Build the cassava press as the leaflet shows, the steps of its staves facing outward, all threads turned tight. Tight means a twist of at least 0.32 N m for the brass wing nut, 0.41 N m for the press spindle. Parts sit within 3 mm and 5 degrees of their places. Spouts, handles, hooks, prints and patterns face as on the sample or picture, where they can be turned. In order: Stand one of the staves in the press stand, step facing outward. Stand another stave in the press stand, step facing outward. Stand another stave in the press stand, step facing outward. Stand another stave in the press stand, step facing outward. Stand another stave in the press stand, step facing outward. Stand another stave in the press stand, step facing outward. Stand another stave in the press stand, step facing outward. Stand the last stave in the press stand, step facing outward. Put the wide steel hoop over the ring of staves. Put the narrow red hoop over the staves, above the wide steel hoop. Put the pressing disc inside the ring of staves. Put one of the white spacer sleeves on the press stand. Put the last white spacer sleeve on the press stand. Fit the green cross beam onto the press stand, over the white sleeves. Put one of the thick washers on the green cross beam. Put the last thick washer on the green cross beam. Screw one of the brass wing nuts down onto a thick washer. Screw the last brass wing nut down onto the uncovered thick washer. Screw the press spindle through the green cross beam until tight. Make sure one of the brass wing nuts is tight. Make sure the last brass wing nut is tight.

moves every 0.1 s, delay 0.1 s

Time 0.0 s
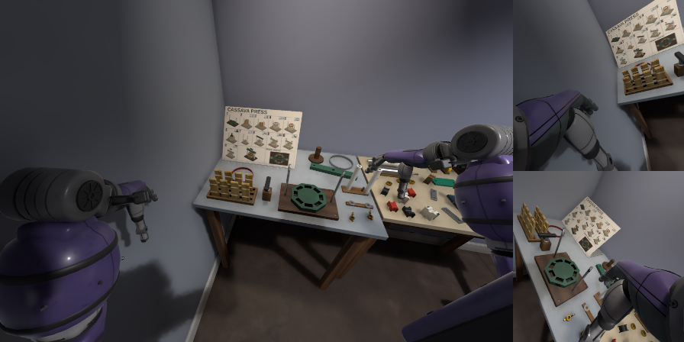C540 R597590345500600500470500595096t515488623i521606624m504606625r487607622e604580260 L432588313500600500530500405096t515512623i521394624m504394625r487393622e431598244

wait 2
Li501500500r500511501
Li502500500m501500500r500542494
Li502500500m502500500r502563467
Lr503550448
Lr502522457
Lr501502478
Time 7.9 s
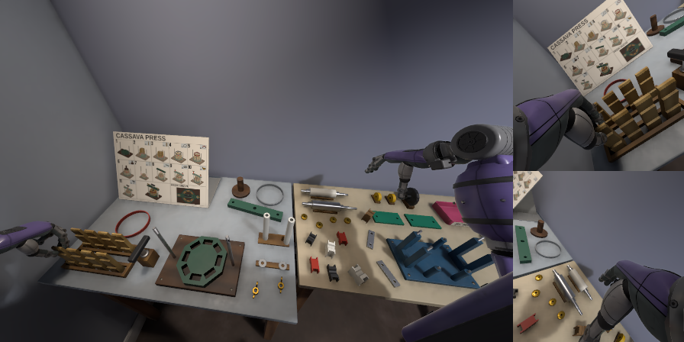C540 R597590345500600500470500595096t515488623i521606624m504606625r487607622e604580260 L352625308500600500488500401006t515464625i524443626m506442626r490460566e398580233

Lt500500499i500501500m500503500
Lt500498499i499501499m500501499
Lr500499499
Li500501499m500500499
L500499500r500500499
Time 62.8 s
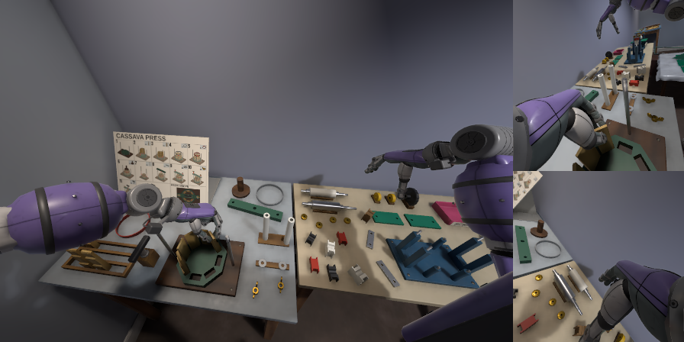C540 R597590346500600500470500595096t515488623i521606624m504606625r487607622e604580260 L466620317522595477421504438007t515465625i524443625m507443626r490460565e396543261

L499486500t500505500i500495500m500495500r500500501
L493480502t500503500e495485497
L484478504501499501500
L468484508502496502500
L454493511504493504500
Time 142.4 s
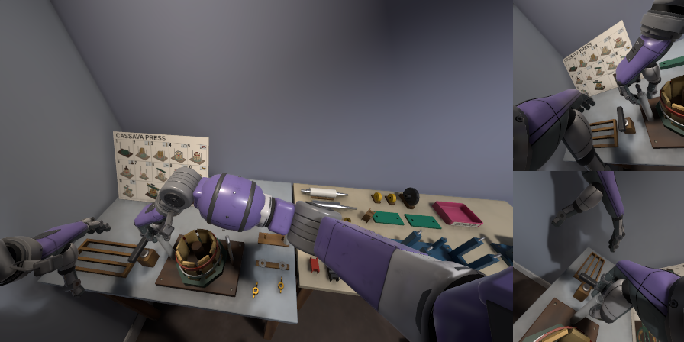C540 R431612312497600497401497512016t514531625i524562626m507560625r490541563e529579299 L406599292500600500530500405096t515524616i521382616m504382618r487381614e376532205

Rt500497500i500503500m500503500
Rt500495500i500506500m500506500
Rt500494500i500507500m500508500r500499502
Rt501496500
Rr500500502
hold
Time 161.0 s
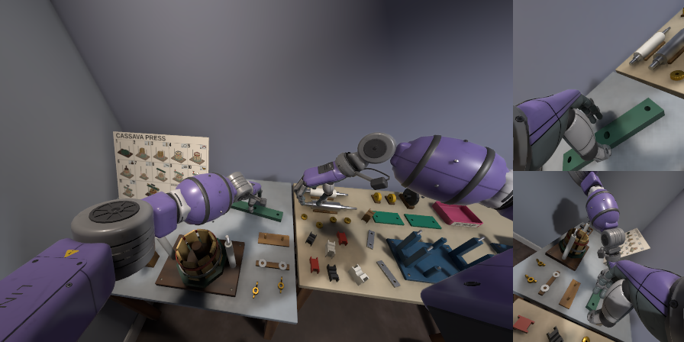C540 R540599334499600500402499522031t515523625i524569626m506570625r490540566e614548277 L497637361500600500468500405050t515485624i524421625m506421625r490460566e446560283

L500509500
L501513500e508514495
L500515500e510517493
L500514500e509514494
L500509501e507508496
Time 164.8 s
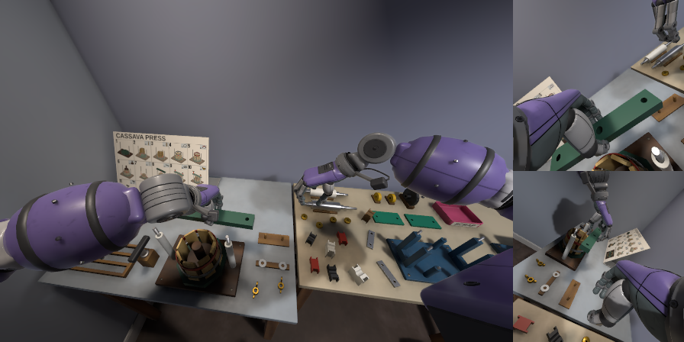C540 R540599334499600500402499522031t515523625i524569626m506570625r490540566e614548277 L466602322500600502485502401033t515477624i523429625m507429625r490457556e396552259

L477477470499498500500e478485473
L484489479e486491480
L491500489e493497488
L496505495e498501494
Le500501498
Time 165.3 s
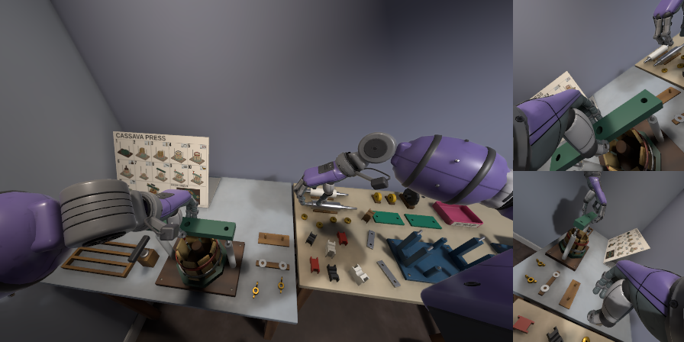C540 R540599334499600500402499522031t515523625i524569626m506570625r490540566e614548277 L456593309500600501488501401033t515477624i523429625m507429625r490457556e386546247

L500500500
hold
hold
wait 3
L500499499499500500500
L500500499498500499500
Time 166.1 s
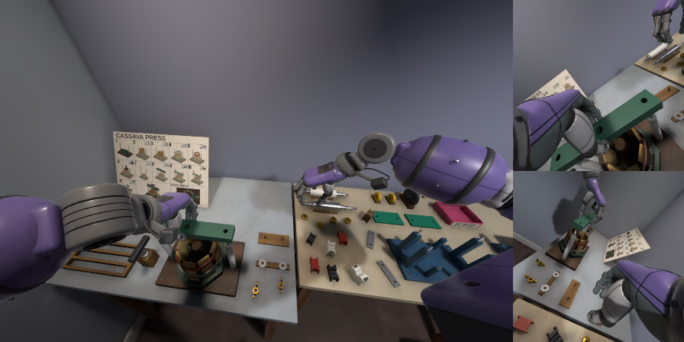C540 R540599334499600500402499522031t515523625i524569626m506570625r490540566e614548277 L455594309500600501488501401033t515477624i523429625m507429625r490457556e386547246

L500500500
L500501500499500499500
L500502500
L500504500
L500504500
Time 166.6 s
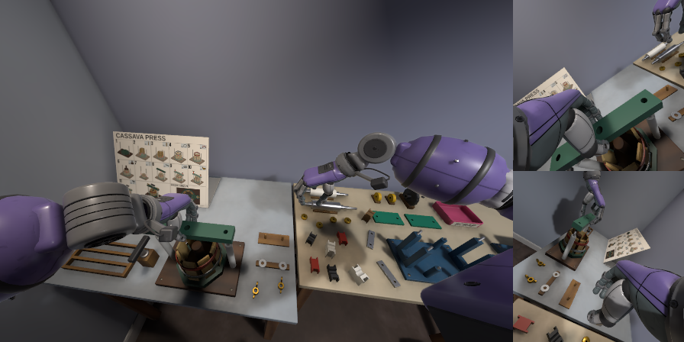C540 R540599334499600500402499522031t515523625i524569626m506570625r490540566e614548277 L455595308501600498488499401033t515477624i523429625m507429625r490457556e386547246

L500503499
L500501499
hold
hold
hold
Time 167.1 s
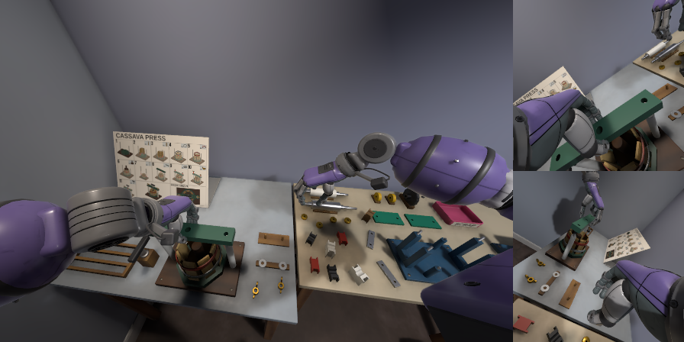C540 R540599334499600500402499522031t515523625i524569626m506570625r490540566e614548277 L455597308501600498488499401033t515477624i523429625m507429625r490457556e386548245

Li500507499m499509497
hold
hold
L500505500
L500512500
L500516500
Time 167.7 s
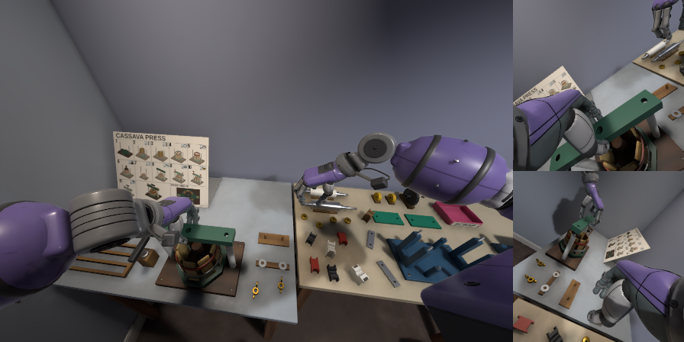C540 R540599334499600500402499522031t515523625i524569626m506570625r490540566e614548277 L455599308501600498488499401033t515477624i524429625m506429625r490457556e386549245

L500516500t501488498i500506499m500507498
L500510500t500496500i500502500m500502500
Lt500501500i500499500m500499500
Li500498500m500498500
Lt500501500i500498500m500498500
Lt500502500i500497500m500498500
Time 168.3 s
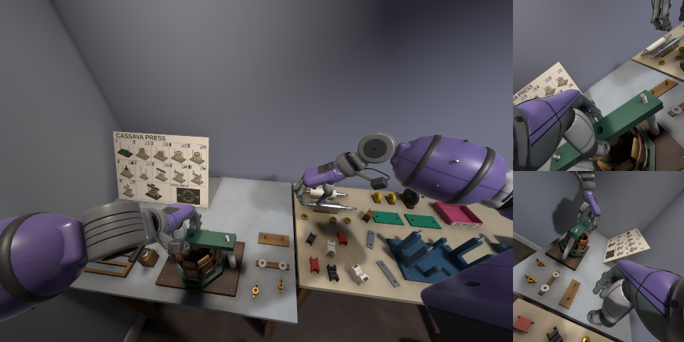C540 R540599334499600500402499522031t515523625i524569626m506570625r490540566e614548277 L455605308502600499488499401037t515479624i524427625m506427625r490457556e387552245

Lt500506500i500495500m500495500r500501502
Li500495500m500494500r500501505
Li500496500r500503506
Lr500502506
Lr500501505
hold
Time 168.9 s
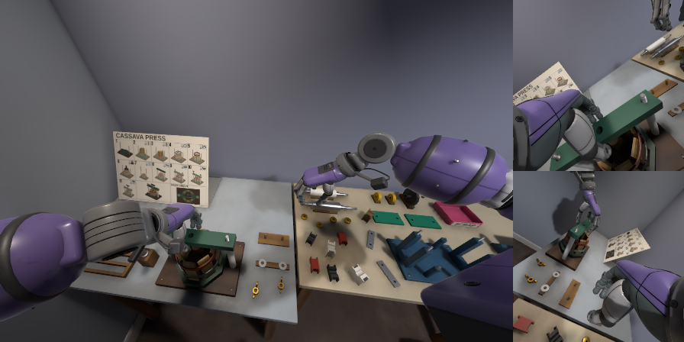C540 R540599334499600500402499522031t515523625i524569626m506570625r490540566e614548277 L455604308501600499488499401049t515485624i524421625m506421625r490460563e387552245

Lr500500502
hold
Lr500500501
L500499500
L500493500
L501487500
L506482500e501489507
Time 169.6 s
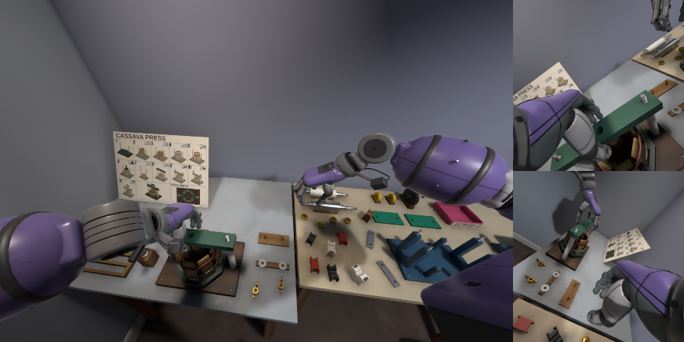C540 R540599334499600500402499522031t515523625i524569626m506570625r490540566e614548277 L455603308501600499488499401050t515485624i524421625m506421625r490460566e387551245

L513480500500501500500t500497500i500503500m500503500
L528485500500503500500t500495500i500505500m500505500
L543493499500505500500t500495500i500505500m500505500
L555498499500506501500t500496500i500504500m500504500
L561502499500508501500t500495499i499503499m500503499e540508544
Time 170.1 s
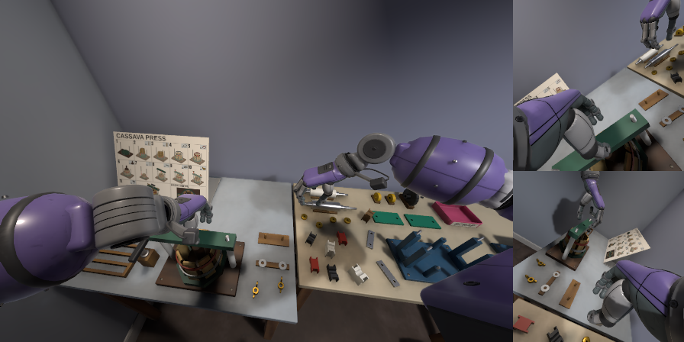C540 R540599334500600500402500522031t515523625i524569626m506570625r490540566e613548277 L467596308501600499484499401041t515481624i524425625m506425625r490460566e392550255

L557510499501509500500t501484497i499508499m500508498r500500498e540510536
L550518499501508500500t500498500i500502500m500501500r500500499e537515526
L543532499500508500500t501491498i500505499m500505499r500500498e533522517
L536545499500509500500t499508501i500496500m500497501r500500501e527526507
L524555500501509500500m500497501e518529498
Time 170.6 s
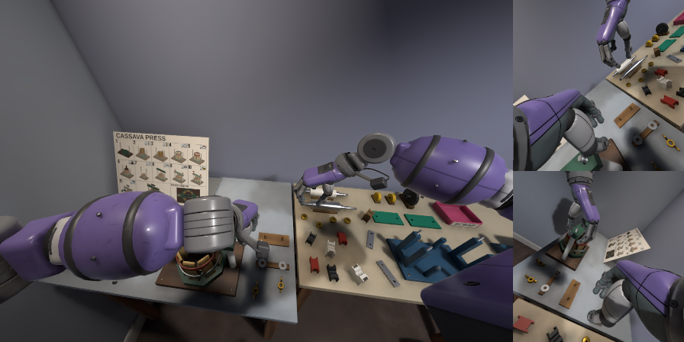C540 R540599334500600500402500522031t515523625i524569626m506570625r490540566e613548277 L497606308500600499468499405024t516471623i523432624m506432624r490460564e415560272

L516558500501509499500i500496501e512528492
L509557499501507499500t500503501e508526490
L504550499501506500500
L501536499
L500522500
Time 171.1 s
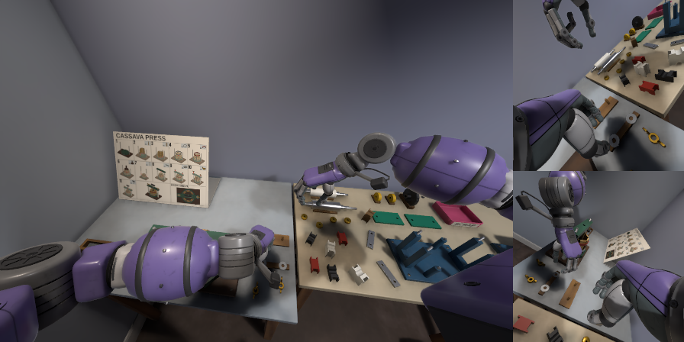C540 R540599334499600500402500522031t515523625i524569626m506570625r490540566e614548277 L504632308500600500456499410036t515479624i523428625m506428625r490460566e420571269

L499510500
L499503501
hold
L500500500
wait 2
L500504500
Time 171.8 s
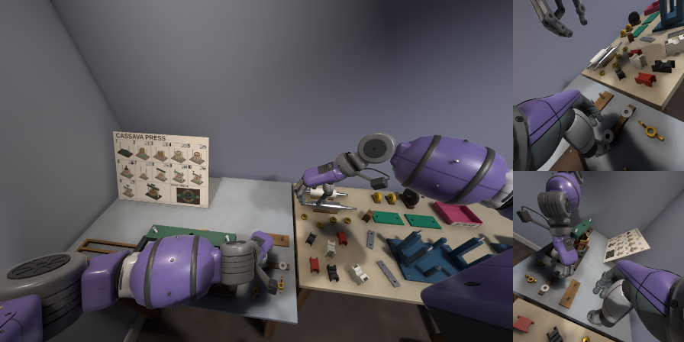C540 R540599334499600500402499522031t515523625i524569626m506570625r490540566e614548277 L504638308500600500455500410036t515479625i523428625m506428625r490460566e421574268

L500509500
L500514499
L500515500t500496500i500503500m500503500
L500513500t500494500i500505500m500505500
L500509500t500494500i500505500m500505500
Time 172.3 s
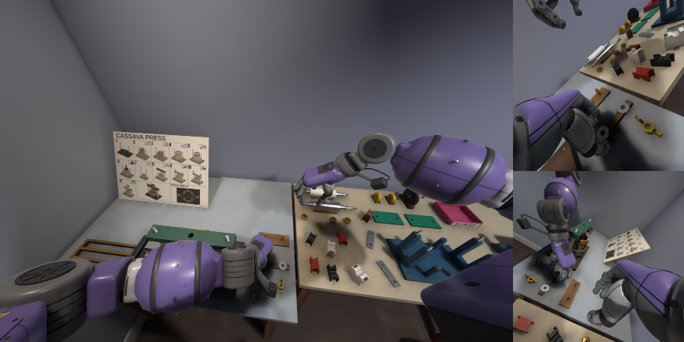C540 R540599334499600500402499522031t515523625i524569626m506570625r490540566e614548277 L504644308500600500455500410030t515475625i523431625m506431625r490460566e422577266

Lt500495500i500505500m500505500
Lt500495500i500505500m500505500
Lt500496500i500505500m500505500
Lt500501500i501500500m500506500
Lt500497499i500502499m500501499r500500499
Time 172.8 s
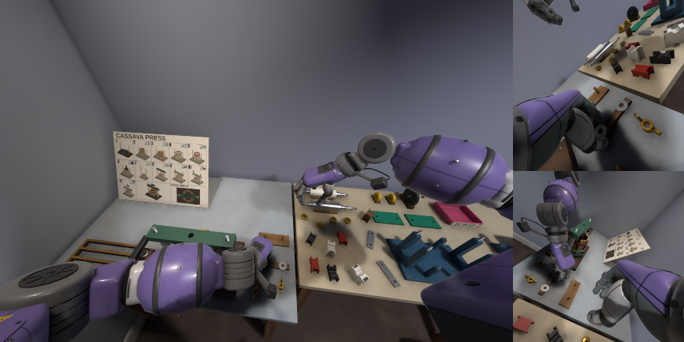C540 R540599334499600500402499522031t515523625i524569626m506570625r490540566e614548277 L504645308500600500455500410021t515472625i524435626m506437626r490460566e423577266

Lt500496499r500500498
hold
L500493500r500500498e497494503
L499484500e495490505
L498469500e492485507
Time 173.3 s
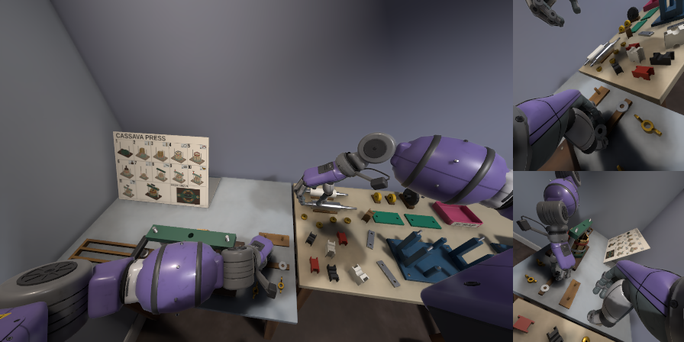C540 R540599334499600500402499522031t515523625i524569626m506570625r490540566e613548277 L504643308500600500455500410020t515471625i524435625m506436625r490460563e422577266

L497456500500498500500e490480509
L494443501500496500500e488474510
L489438501500494500500e486471509
L481437501500493500500e482468506
L473442501499493500500e477468501
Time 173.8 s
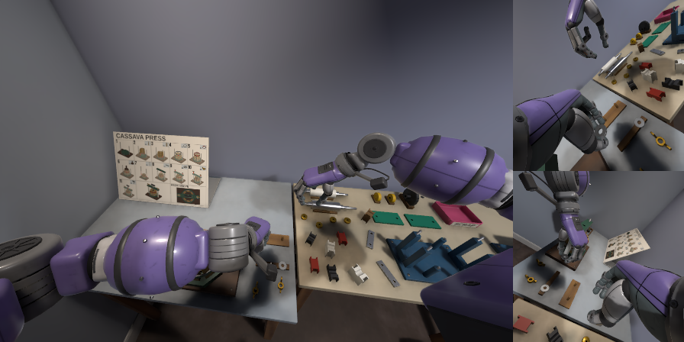C540 R540599334499600500402499522031t515523625i524569626m506570625r490540566e613548277 L500616308500600501462501408020t515471625i524435625m506436625r490460563e416565271

L462449502499493500500e470468493
L453457503499493500500
L444468503500493501500
L438479503500492501500
R500500500 L435490504500492500500e460484455
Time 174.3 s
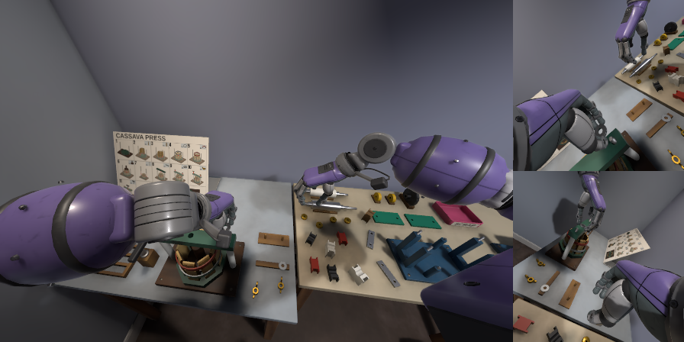C540 R540599334499600500402499522031t515523625i524569626m506570625r490540566e613548277 L476593309500600500474500403020t515471625i524435625m506436625r490460563e399550264

L433495505500493500500e464484451
L433499504499493500500
L437500503499493501500
L443505503500495501500
L454509502500497500500
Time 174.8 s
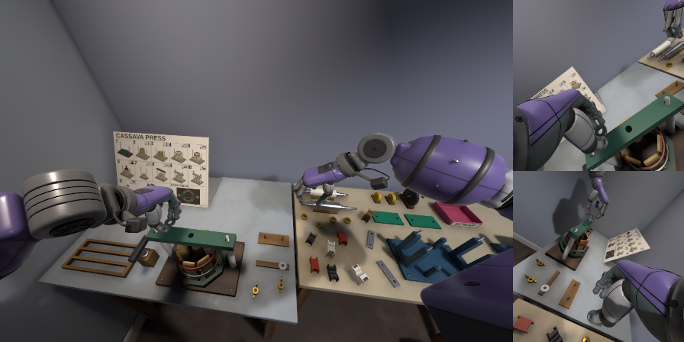C540 R540599334499600500402499522031t515523625i524569626m506570625r490540566e614548277 L439592311500600500487500401020t515471625i524435625m506436625r490460563e381542234

L472513501500498500500t501497499
L488513501
L497509501
L499503501
hold
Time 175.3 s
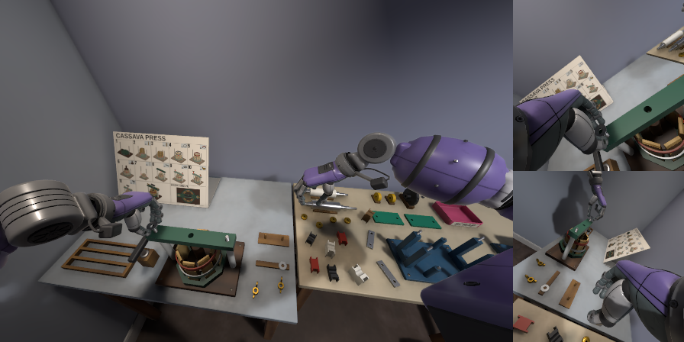C540 R540599334499600500402499522031t515523625i524569626m506570625r490540566e613548277 L431597311500600500489500401020t515471624i524435625m506436625r490460563e379543229

hold
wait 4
L501501499
L502502499
L502503499
L501503500
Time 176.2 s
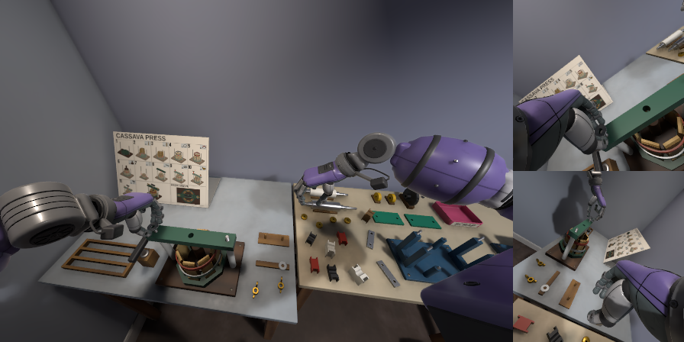C540 R540599334499600500402499522031t515523625i524569626m506570625r490540566e613548277 L431598311500600500489500401020t515471624i524435625m506436625r490460563e379543230

L500504500
L500505500
L500505500
L500504500
L500503500
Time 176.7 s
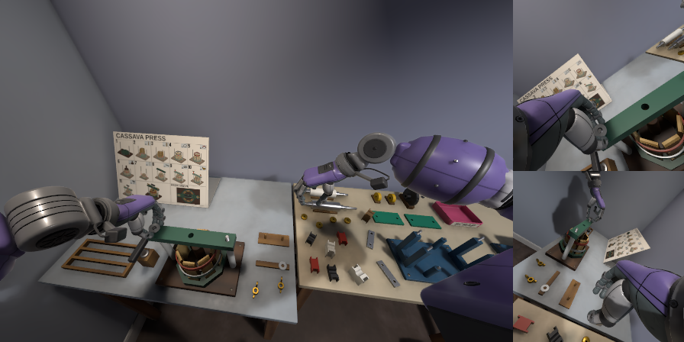C540 R540599334499600500402499522031t515523625i524569626m506570625r490540566e614548277 L431600311500600500489500401020t515471624i524435625m506436625r490460563e380544230

L500501500
hold
Lm500501500
hold
hold
L500497500
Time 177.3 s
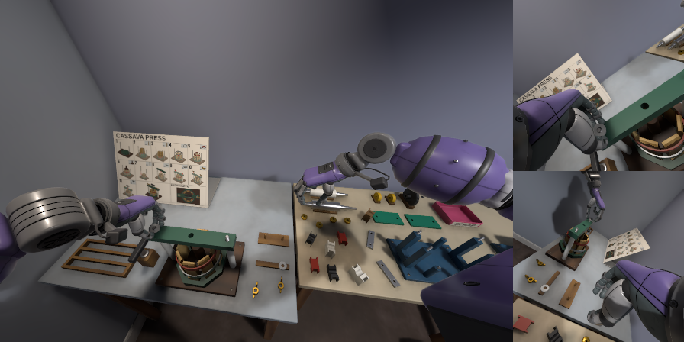C540 R540599334499600500402499522031t515523625i524569626m506570625r490540566e613548277 L431600311500600500489500401019t515470624i524436625m506437625r490460563e380544230

L500495500
L500496500
hold
hold
hold
hold
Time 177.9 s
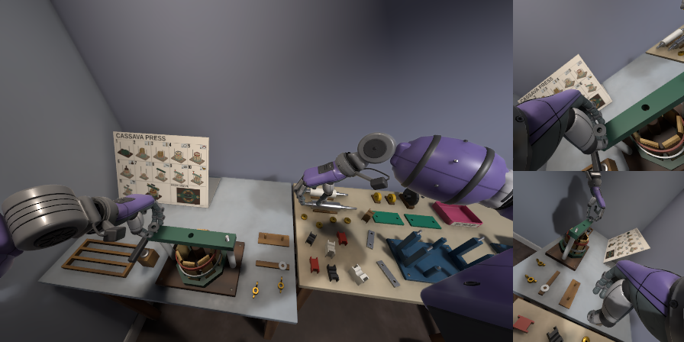C540 R540599334499600500402499522031t515523625i524569626m506570625r490540566e613548277 L431599311500600500489500401019t515470624i524436625m506437625r490460563e380544230

L500500500501500499500
L499500500501500497500
L498499500501500496500
L498499500501500495500
L499500500501500496500
L500502500
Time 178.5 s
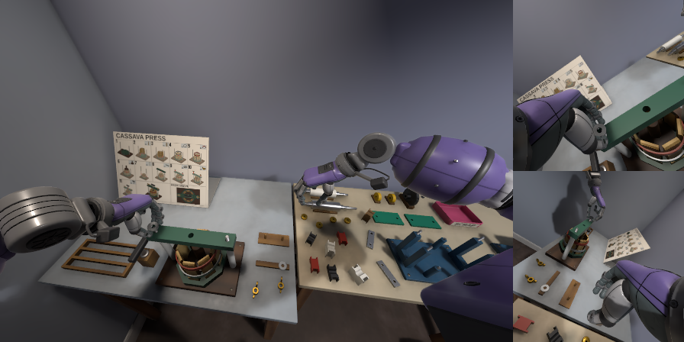C540 R540599334499600500402499522031t515523625i524569626m506570625r490540566e613548277 L431598311505600502489502401019t515470624i524436625m506437625r490460563e379544227

L500504500
L500505500e500498501
L500505500
L500504500
Lm500502500r500500503
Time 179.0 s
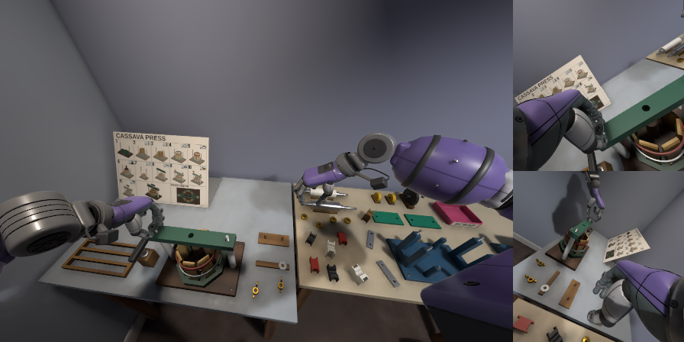C540 R540599334499600500402499522031t515523625i524569626m506570625r490540566e613548277 L431601311507600502489503401016t516468624i524437625m506437625r490460563e379544227

L500502500t499498501i500503501m500504501
hold
Lt499497500i500504500m500505500
Lt499494500i500507500m500506500
Lm500505500
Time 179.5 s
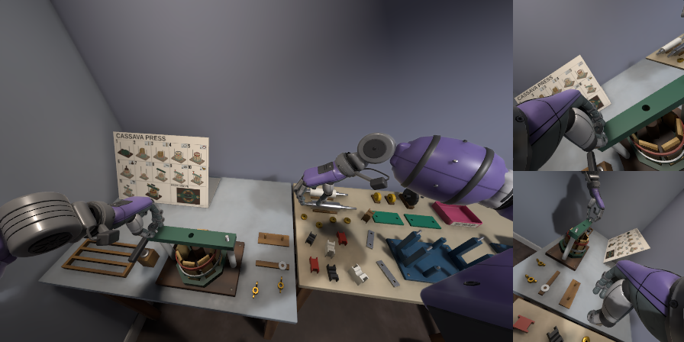C540 R540599334499600500402499522031t515523625i524569626m506570625r490540566e613548277 L431601311507600502489503401012t516467625i524440626m506442626r490460566e379544227

Lt500495500i500506500m500505500
Lt500497499i499503499m500501499
Lt500496499r500500499
L500501500t500496498r500500498
L500499500t500495498i500502499m500502499r500500497
